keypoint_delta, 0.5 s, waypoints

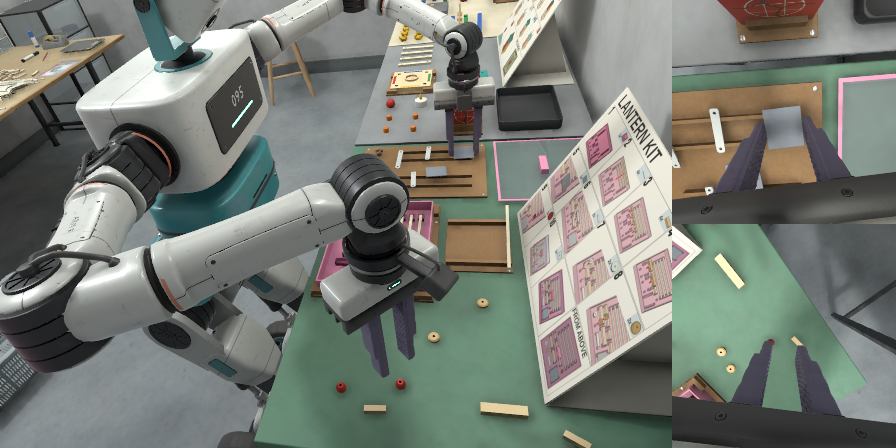R -13 524 371, 0 100 0, -84 0 -54, 30. L 207 626 1011, 0 100 0, 99 0 -14, 46. Base. Camera 647, -10 62 78, 99 16 0

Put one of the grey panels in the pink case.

L488472486495500500504500498 B500500500
